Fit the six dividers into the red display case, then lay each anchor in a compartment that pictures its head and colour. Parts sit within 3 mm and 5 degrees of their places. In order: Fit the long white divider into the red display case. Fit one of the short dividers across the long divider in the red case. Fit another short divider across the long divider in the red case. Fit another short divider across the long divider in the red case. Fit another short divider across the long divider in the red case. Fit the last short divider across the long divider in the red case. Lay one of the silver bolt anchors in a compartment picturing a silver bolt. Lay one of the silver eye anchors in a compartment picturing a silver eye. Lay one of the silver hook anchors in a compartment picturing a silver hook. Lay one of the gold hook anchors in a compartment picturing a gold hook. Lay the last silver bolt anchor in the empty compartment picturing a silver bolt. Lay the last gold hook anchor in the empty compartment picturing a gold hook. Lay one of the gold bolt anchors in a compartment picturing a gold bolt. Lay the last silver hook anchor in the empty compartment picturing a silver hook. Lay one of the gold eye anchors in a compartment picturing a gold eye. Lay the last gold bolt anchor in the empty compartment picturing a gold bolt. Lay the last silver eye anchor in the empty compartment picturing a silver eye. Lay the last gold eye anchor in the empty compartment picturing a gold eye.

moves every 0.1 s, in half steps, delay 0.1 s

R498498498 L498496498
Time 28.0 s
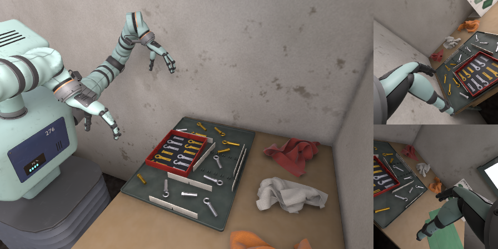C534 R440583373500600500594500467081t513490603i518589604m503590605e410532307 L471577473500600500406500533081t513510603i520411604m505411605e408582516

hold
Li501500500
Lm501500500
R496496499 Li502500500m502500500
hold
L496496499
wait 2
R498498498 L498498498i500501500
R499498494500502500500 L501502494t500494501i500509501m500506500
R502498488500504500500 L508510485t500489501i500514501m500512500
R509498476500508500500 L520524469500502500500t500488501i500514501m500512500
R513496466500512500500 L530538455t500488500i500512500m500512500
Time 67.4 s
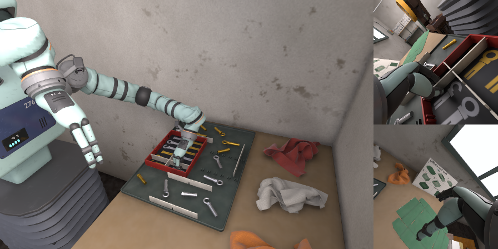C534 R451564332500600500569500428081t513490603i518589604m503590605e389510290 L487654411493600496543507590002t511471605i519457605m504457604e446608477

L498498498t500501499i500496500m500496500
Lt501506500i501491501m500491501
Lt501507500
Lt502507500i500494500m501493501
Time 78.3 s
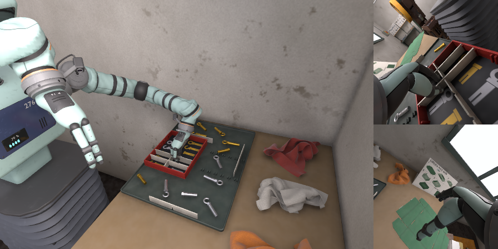C534 R451564332500600500569500428081t513490603i518589604m503590605e389510290 L485652422497600499547503588004t512469605i520452605m505453605e442605485

Lt500507500i500494500m500494500
Lm500494500
Lt501505500i500496500
Lt501502500
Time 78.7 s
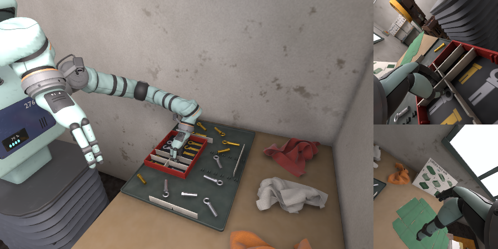C534 R451564332500600500569500428081t513490603i518589604m503590605e389510290 L485652422497600499547503588016t512475605i520447605m505447605e442605485

Li500499500
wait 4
L498494500
L498486500
L498474498
L497464496
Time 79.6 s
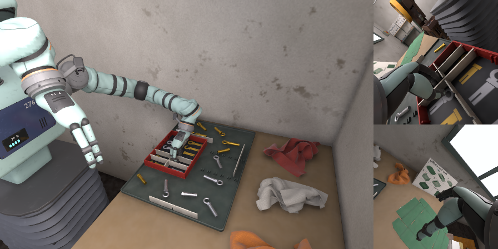C534 R451564332500600500569500428081t513490603i518589604m503590605e389510290 L485651422497600499547503588017t513476605i520446605m505446605e443604486

L497458494
L495464481
L491480453500498500500
L489492423500496500500
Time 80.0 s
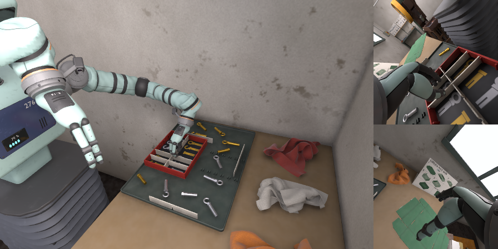C534 R451564332500600500569500428081t513490603i518589604m503590605e389510290 L485644419497600499547502588017t513476605i520446605m505446605e445601485

L485496401500496498500
L483496385502496498500
L482496381502496498500
L481496382500496498500
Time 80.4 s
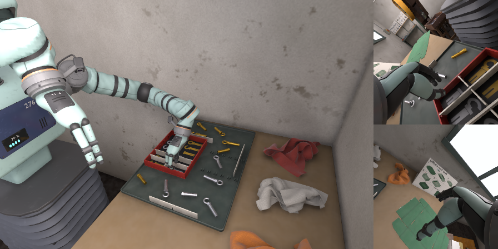C534 R451564332500600500569500428081t513490603i518589604m503590605e389510290 L482644396498600500544501590017t513476605i520446605m505446605e452605470

L481496382499494496500e519520412
L484500393
L485508413
L490514443500498498500
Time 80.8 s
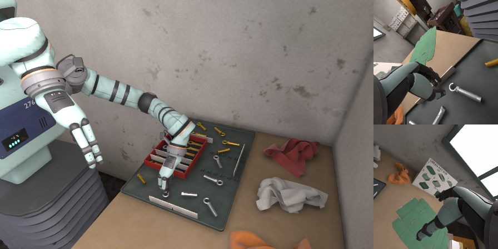C534 R451564332500600500569500428081t513490603i518589604m503590605e389510290 L479644372499600500541500591017t513476605i520446605m505446605e455608453

L494516473
L497512492
hold
L498498500
